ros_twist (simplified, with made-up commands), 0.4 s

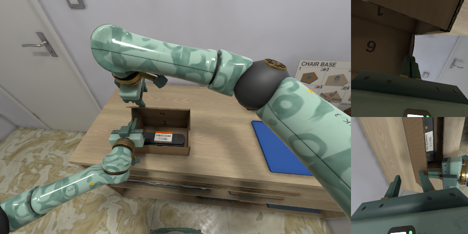R 517 113 276, 42 -3 -91, -91 6 -42, 48. L 516 171 147, 99 0 -17, 0 100 -4, 2. Base. Head 0 48. Camera 164 0 564, 67 0 -74, 0 -100 0

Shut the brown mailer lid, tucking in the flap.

right_twist: {linear: {x: -0.011, y: -0.001, z: -0.078}, angular: {x: 0.00, y: 0.00, z: 0.00}}
right_gripper: {position: 0.048}
left_twist: {linear: {x: 0.000, y: 0.000, z: 0.000}, angular: {x: 0.00, y: 0.00, z: 0.00}}
left_gripper: {position: 0.000}
cmd_vel: {linear: {x: 0.000, y: 0.000}, angular: {z: 0.000}}
head: {pan: 0.00, tilt: 0.00}
